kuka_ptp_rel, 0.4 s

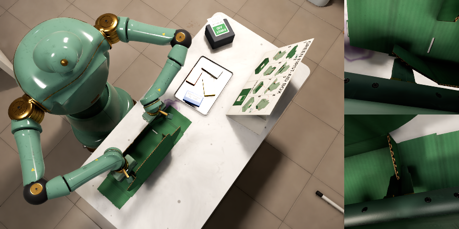R joints 113 40 -113 113 -138 78 -119, 564 -172 758, 35 -1 -94, -3 -100 0, 2. L joints 111 32 -107 117 107 -89 110, 477 108 762, 8 -1 -100, -4 -100 0, 0. Torso joints 163. Base. Camera 794 -152 2093, -19 23 -95, 78 62 -1

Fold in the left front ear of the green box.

R: GRIP(0.0)
L: PTP_REL {A1 -1.14, A2 -5.64, A3 1.91, A4 -12.51, A5 6.06, A6 -0.75, A7 -7.64}
SET_base({forward 0.0, left 0.1, turn_left 0.04})
